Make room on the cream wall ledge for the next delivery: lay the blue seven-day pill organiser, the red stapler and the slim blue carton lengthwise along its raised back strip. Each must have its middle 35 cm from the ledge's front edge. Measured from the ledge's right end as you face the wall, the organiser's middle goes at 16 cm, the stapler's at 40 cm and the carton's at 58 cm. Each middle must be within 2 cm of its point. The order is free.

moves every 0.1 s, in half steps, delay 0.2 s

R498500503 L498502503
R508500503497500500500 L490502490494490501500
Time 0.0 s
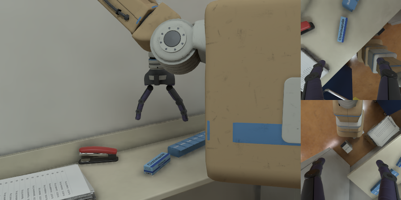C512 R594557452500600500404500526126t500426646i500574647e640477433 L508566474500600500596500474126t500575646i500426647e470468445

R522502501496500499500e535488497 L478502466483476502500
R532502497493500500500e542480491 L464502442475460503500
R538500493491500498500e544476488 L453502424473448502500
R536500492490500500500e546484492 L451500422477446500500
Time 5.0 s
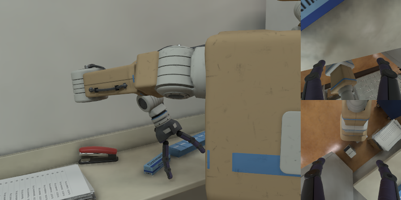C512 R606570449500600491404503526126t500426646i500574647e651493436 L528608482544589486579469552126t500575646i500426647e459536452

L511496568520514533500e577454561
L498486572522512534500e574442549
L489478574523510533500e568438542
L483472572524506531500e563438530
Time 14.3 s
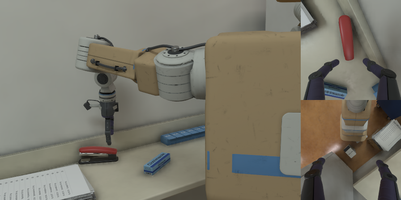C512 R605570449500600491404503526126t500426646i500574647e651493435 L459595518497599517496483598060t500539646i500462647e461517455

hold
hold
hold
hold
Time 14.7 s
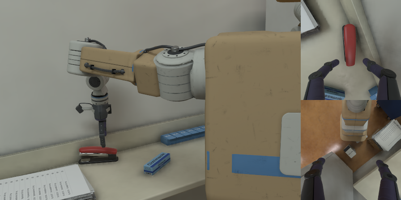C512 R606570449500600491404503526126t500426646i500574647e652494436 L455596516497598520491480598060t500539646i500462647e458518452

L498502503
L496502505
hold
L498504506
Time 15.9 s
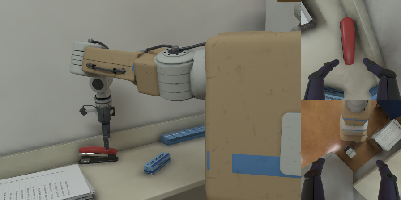C512 R606570449500600491404503526126t500426646i500574647e651493436 L458600518498598520492480598060t500539646i500462647e459519454

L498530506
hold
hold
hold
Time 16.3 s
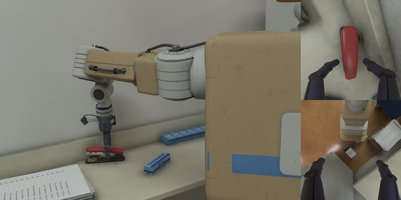C512 R605570449500600491404503526126t500426646i500574647e651493436 L457608519498598520492480598060t500539646i500462647e461522455

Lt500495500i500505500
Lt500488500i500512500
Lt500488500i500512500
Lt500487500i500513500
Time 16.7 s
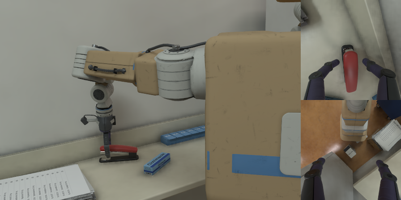C512 R605570449500600491404503526126t500426646i500574647e651493436 L458608519498598520492480598055t500536647i500465647e461522455

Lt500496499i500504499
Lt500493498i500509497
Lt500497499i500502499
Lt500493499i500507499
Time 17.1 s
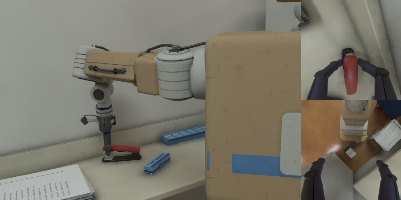C512 R605570449500600491404503526126t500426646i500574647e651493436 L458607519498598520492480598030t500524646i500477646e461522455

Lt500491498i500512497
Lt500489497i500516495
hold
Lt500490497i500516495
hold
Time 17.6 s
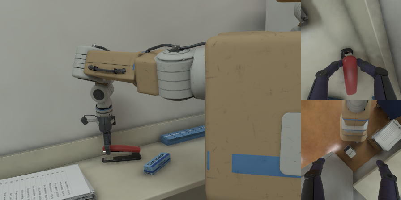C512 R605570449500600491404503526126t500426646i500574647e651493436 L457608519498598520492480598023t500520646i500481646e461522455

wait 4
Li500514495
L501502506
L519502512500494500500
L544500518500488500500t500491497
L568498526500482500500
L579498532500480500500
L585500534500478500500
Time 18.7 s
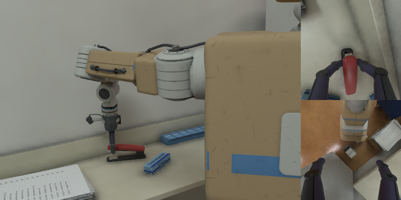C512 R605570449500600491404503526126t500426646i500574647e651493435 L463607521497598520486480597023t500520646i500481646e462522457

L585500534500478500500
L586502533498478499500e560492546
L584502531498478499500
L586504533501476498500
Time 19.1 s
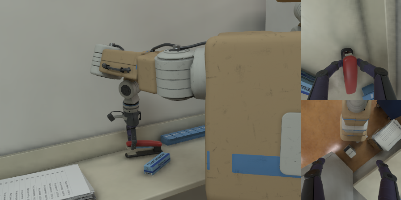C512 R605570449500600491404503526126t500426646i500574647e651493436 L481607528494598520471479594023t500520646i500481646e471522465

L583504533500478500500
L574504529500480500500
L562504524500484500500
L536504515501490498500
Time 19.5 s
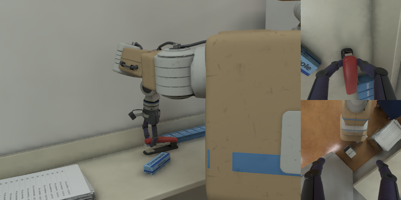C512 R605570449500600491404503526126t500426646i500574647e651493436 L498607534491598518457480588023t500520646i500481646e486523473

L512504507
hold
hold
L488502499
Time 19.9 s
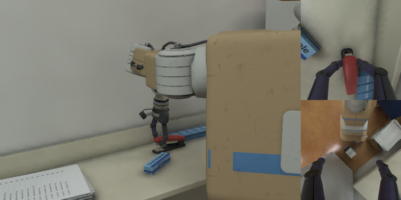C512 R605570449500600491404503526126t500426646i500574647e651493436 L505608536490598518451480585023t500520646i500481646e494524477

L478502493
L462502484
L451502475
L443502469
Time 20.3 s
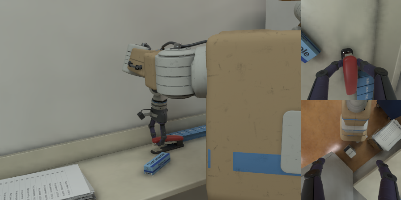C512 R606570449500600491404503526126t500426646i500574647e651493436 L503608535490598518452479585023t500520646i500481646e492524476

L441502468
L446502472
L453502476
L465502483
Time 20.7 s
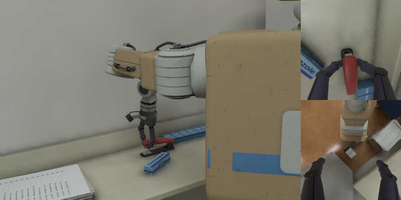C512 R605570449500600491404503526126t500426646i500574647e651493436 L492608528490598518451479585023t500520646i500481646e480523471

L477502490
L488502496
L494502501
hold
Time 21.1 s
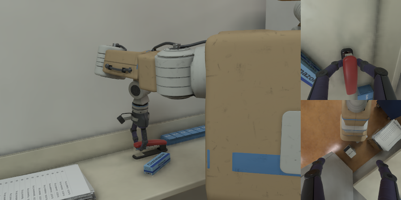C512 R605570449500600491404503526126t500426646i500574647e651493436 L486608525490598518451479585023t500520646i500481646e473523467

hold
Lt500493498i500511497
Lt500498499i500504499
Lt500501500i500499500
Lt500503500i500497500
Lt500505500i500495500
Lt500517500i500483500
Lt500523500i500477500
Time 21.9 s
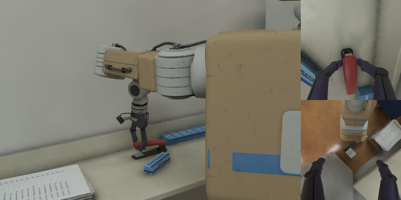C512 R605570449500600491404503526126t500426646i500574647e651493436 L485608524490598518451480585027t500522646i500479646e473523466

Lt500518500
Li500490500
hold
hold
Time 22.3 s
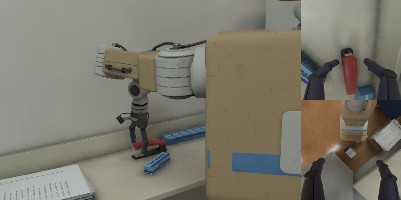C512 R605570449500600491404503526126t500426646i500574647e651493436 L485608524490598518451480585063t500541646i500462647e473523466

Li500499500
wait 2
L498498503
L498476503501502498500
L500454503501508496500
L510452497500524497500
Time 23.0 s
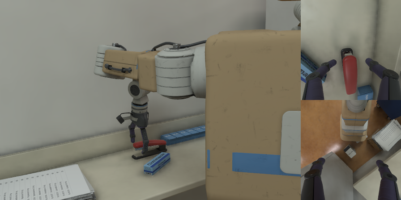C512 R605570449500600491404503526126t500426646i500574647e651493436 L485607525490598518452479585074t500546646i500455647e473523466

L519462495499542502500
L529478495498556506500
L533492493496562509500e509480504
L536502492493566515500
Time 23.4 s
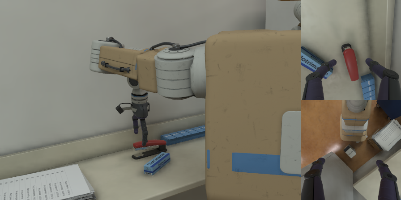C512 R605570449500600491404503526126t500426646i500574647e651493436 L488598524495598520470479593074t500546646i500455647e470519464

L539502492494572521500
L539504492495576524500
L534506491497578528500
L529512492499580527500
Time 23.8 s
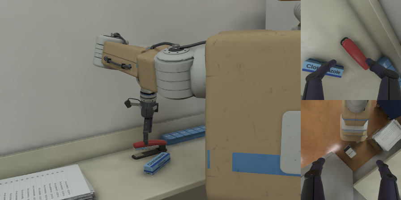C512 R605570449500600491404503526126t500426646i500574647e651493436 L496597521493598519520482596074t500546646i500455647e473516466

L523520493501580528500
L515540497501574528500
L510560500502564527500
L502574504505540519500e521526516
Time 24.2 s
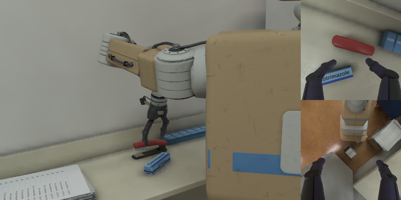C512 R605570449500600491404503526126t500426646i500574647e651493436 L502600520485596525571492570074t500546646i500455647e476515468

L494572511510514513500e522528514
L485552523512502507500
L478530536512500504500
L476510542512500504500
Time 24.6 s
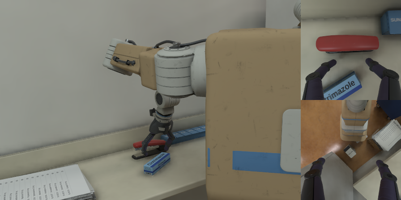C512 R605570449500600491404503526126t500426646i500574647e651493436 L502613521479592533586501551074t500546646i500455647e480520470

L474506543511502506500
L474504548512502507500
L469504554515502507500
L471504551517500508500
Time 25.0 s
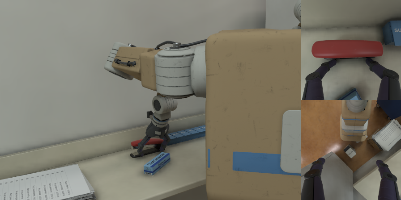C512 R605570449500600491404503526126t500426646i500574647e651493436 L497615529476588540587501550074t500546646i500455647e481523471

L476504545514500508500
L487502528
hold
hold
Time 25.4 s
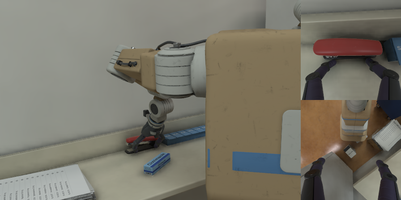C512 R605570449500600491404503526126t500426646i500574647e651493436 L492615538472583548587501550074t500546646i500455647e482525472

hold
hold
L510486480492498494500
L524468455481494488500
L534456435474488485500
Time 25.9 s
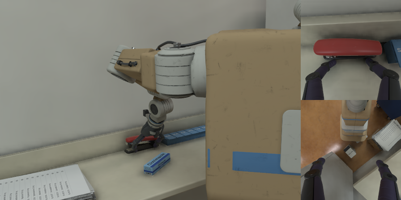C512 R605570449500600491404503526126t500426646i500574647e651493436 L492615538472583548587501550074t500546646i500455647e483525472

L540454425469482481500
L542458419467476477500
L543466417467472477500
L541476416468470476500e502468497
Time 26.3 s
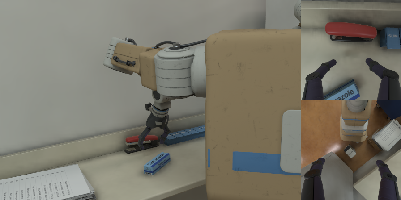C512 R605570449500600491404503526126t500426646i500574647e651493436 L500606524479593531582499557074t500546646i500455647e480519471

L540484415468466473500e498466493
L538494413469464469500e481482485
L536504417471464468500e469504481
L530514427475468471500e469512481
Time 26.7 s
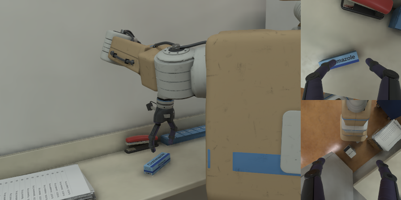C512 R606570449500600491404503526126t500426646i500574647e651493436 L509602507492599509567499574074t500546646i500455647e478513469

L524520445481476475500e472520484
L514516468487486485500e486514492
hold
hold
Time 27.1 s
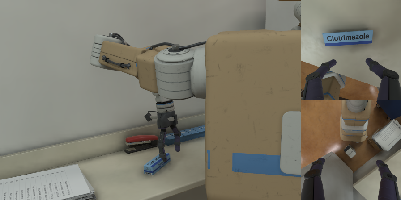C512 R605570449500600491404503526126t500426646i500574647e651493436 L516604492510599495551499586074t500546646i500455647e471516464

hold
L496528505502498501500
L492552507502498504500
L482556514504500505500
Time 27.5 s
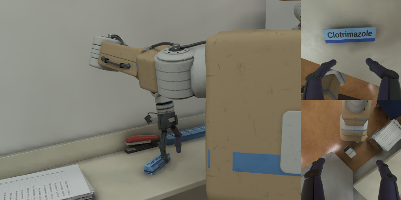C512 R606570449500600491404503526126t500426646i500574647e651493436 L516605492511599493550500586074t500546646i500455647e470516464

L471542521504500505500
L465524523504496505500
L465510523502492504500
L466502525503482502500
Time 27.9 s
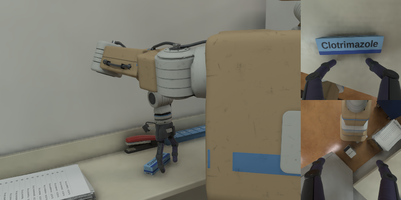C512 R605570449500600491404503526126t500426646i500574647e651493436 L512614494508600495550500587074t500546646i500455647e472521465

L467502523503474502500
L465502523500466503500
L457502523500464503500
L449502521500466503500
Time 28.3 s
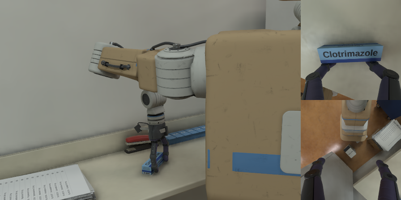C512 R605570449500600491404503526126t500426646i500574647e651493436 L506615498506600498540500592074t500546646i500455647e470521464

L435502519500468503500
L428502513501482506500
L423502509501496508500
L425502506503512510500
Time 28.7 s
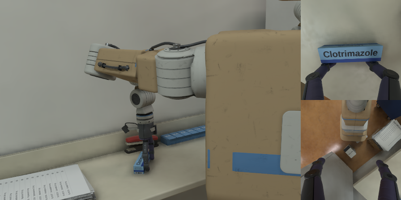C512 R605570449500600491404503526126t500426646i500574647e651493436 L494615502505600499514500599074t500546646i500455647e468522462

L431502505503526512500
L438502506505534514500e491486488
L441502508505540514500e488488489
L447502510505542514500
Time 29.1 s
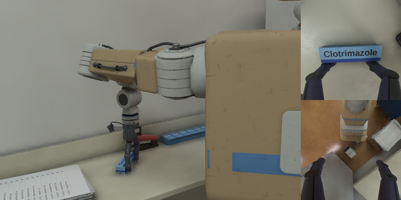C512 R605570449500600491404503526126t500426646i500574647e651493436 L479615503497600501525500597074t500546646i500455647e464522459

L450504512506544515500
L452502516509546514500
L454502520510546513500e479508479
L455502523510544513500e480512477
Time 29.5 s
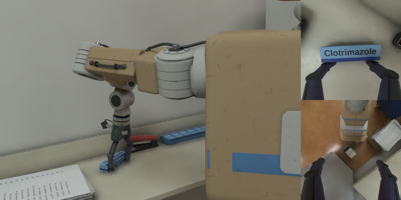C512 R605570449500600491404503526126t500426646i500574647e651493436 L469615504489599507553500585074t500546646i500455647e461521456

L454504528512544511500e478510476
L456504534514540511500e480508477
L458502538514536511500
L461502541514526511500
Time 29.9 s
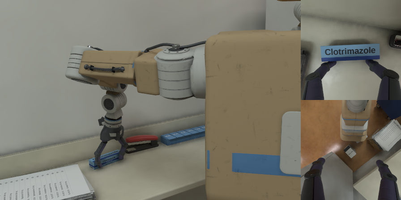C512 R605570449500600491404503526126t500426646i500574647e651493436 L459615509485597519577500564074t500546646i500455647e458523452

L469502537512516507500
L481504525509508504500
hold
hold
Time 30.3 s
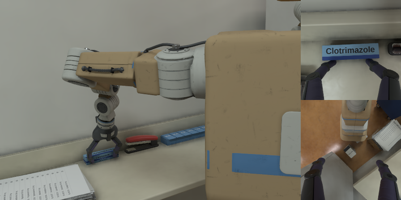C512 R605570449500600491404503526126t500426646i500574647e651493436 L452615516483594530586500550074t500546646i500455647e456524450

hold
hold
L512486487492500497500
L529466469488500493500
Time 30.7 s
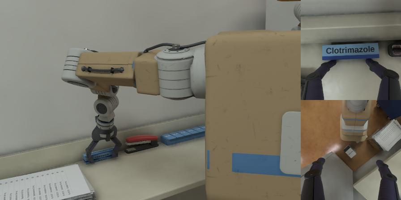C512 R605570449500600491404503526126t500426646i500574647e651493436 L452615517482593531587500550074t500546646i500455647e456524449

L545444464484500491500
L555432467482500491500
L563424480482500491500
L566422490483498492500
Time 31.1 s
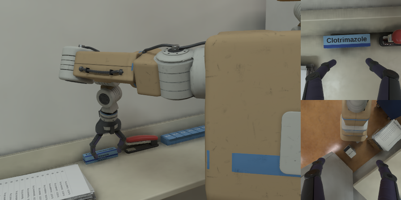C512 R605570449500600491404503526126t500426646i500574647e651493436 L459606511487596524587499550074t500546646i500455647e454522447

L561428499e527456528
L548444504492500497500e528456526
L525468504494500498500e518466513
hold
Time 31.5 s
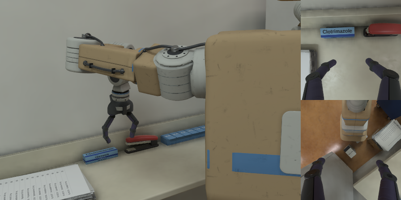C512 R605570449500600491404503526126t500426646i500574647e651493436 L471593508491598517587500550074t500546646i500455647e457516450

hold
hold
hold
hold
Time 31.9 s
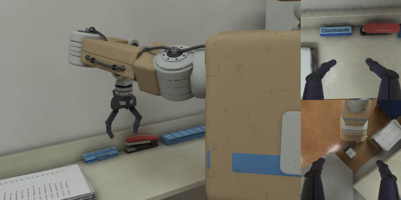C512 R605570449500600491404503526126t500426646i500574647e651493436 L474588508492599514586500550074t500546646i500455647e459512452

hold
hold
hold
hold
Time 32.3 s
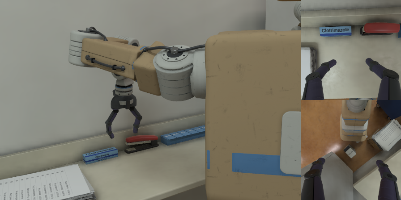C512 R605570449500600491404503526126t500426646i500574647e651493436 L474588508492599514587500550074t500546646i500455647e459512452

hold
hold
hold
hold
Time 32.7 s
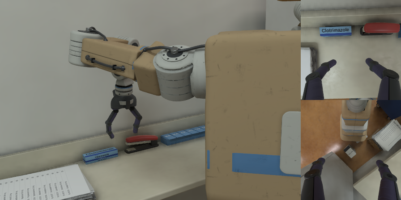C512 R605570449500600491404503526126t500426646i500574647e651493436 L474588508492599514587500550074t500546646i500455647e459512452

done
